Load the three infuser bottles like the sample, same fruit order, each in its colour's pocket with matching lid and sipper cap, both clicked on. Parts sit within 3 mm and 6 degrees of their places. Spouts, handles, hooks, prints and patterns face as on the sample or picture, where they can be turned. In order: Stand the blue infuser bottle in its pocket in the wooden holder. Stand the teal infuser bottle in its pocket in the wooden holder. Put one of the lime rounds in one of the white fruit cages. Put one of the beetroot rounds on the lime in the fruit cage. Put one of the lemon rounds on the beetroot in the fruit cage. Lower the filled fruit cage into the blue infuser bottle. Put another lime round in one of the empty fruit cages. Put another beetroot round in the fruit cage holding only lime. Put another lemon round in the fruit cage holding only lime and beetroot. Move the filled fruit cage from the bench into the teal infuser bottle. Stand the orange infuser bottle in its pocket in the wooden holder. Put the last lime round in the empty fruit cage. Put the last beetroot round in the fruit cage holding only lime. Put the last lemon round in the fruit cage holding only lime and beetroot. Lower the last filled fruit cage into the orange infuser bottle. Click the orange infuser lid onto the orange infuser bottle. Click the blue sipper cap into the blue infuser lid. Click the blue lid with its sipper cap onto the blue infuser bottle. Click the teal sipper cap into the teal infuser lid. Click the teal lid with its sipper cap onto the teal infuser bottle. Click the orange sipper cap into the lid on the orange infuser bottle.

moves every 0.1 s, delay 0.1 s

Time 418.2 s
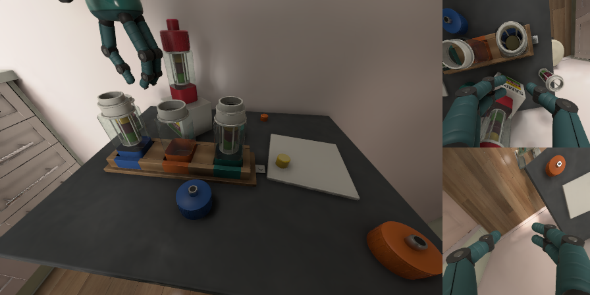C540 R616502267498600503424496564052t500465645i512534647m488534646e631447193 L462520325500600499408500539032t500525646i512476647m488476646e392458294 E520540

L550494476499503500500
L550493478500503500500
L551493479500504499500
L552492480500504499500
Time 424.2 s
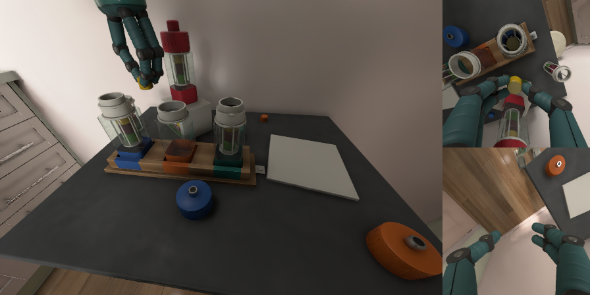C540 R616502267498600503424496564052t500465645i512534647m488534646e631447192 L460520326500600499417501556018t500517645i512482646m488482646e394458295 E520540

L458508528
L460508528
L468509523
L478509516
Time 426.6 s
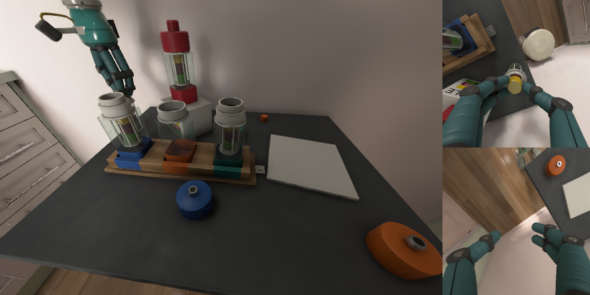C540 R616503267498600503424496564052t500465645i512534647m488534646e631447193 L437532341500600499417500556021t500519646i512480647m488481646e386461289 E520540

Lt500506500m500495500
Lm500497500
hold
hold
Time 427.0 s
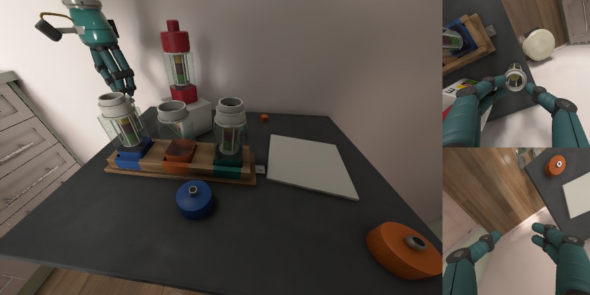C540 R616503267498600503424496564052t500465645i512534647m488534646e631447193 L437532341500600499417500556032t500525646i512476647m488476647e386461289 E520540

L500499500500499500500
L500499500500497500500
L500498500500494500500
L500496500500491500500
L500495500500489500500e500494500
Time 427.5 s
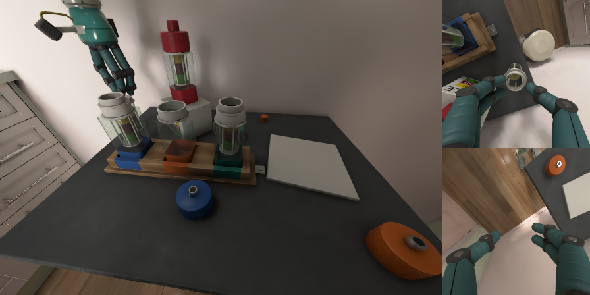C540 R616503267498600503424496564052t500465645i512534647m488534646e631447193 L437531341500600499415500552032t500525646i512476647m488476647e386461289 E520540

L500495499500488500500
L500496499500490500500
L500497500500493500500t500502500i500498500m500498500
L500498500500495500500t500510500i500490500m500490500
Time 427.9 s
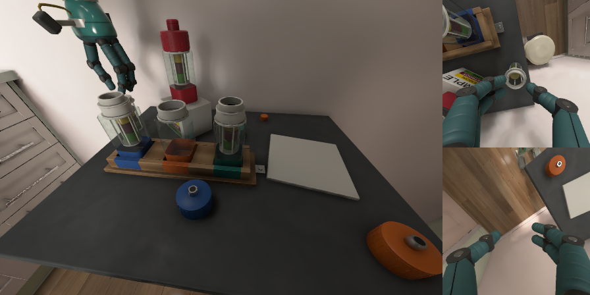C540 R616502267498600503424496564052t500465645i512534647m488534646e631447193 L437529341500600499407500538032t500525646i512476647m488476647e385459288 E520540

L500499500500497500500
L500499500
hold
hold
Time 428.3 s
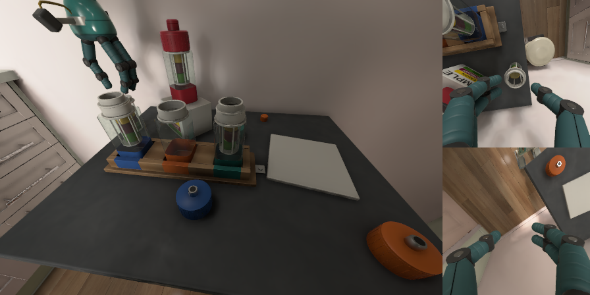C540 R616502267498600503424496564052t500465645i512534647m488534646e631447193 L437528341500600499406500533050t500534646i512467647m488467647e386458288 E520540

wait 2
L501504500
L501509500
L500514499
L500516500
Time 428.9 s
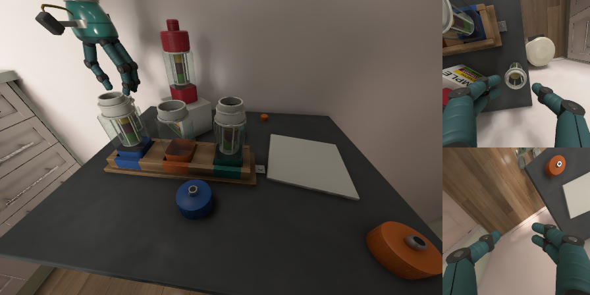C540 R616502267498600503424496564052t500465645i512534647m488534646e631447193 L437530341500600499406500533052t500535646i512466647m488466647e386459289 E520540

L500513500
L500508500
L500504500
hold
